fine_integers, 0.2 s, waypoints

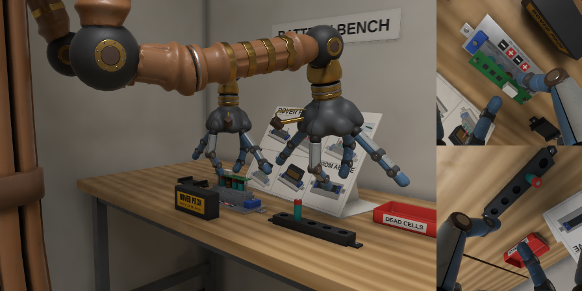R 497 -417 922, 25 -4 -97, 96 -12 25, 45, tips 0 -32 179, 146 0 157, 0 33 179, -146 0 158. L 576 -62 881, 1 0 -100, -99 14 -1, 42, tips 0 30 179, 146 0 157, 0 -31 179, -146 0 158. Base. Camera -340 -762 1119, 77 62 -15, 63 -78 0
49659,-41650,92152,22046,19369,2457,4549,0,-3244,17901,14625,-8,15713,4,3264,17892,-14593,-7,15765,57608,-6217,88067,-20620,23656,-72,4181,0,3013,17929,14604,0,15730,-19,-3128,17916,-14566,2,15759,0,0,0

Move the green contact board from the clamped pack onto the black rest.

49624,-41649,92169,22044,19366,2460,4531,0,-3238,17903,14634,-9,15703,4,3336,17897,-14708,-7,15709,57503,-6220,87885,-20612,23651,-107,3104,0,2413,17929,14623,0,15702,-19,-2528,17916,-14598,2,15730,14,-8,-2
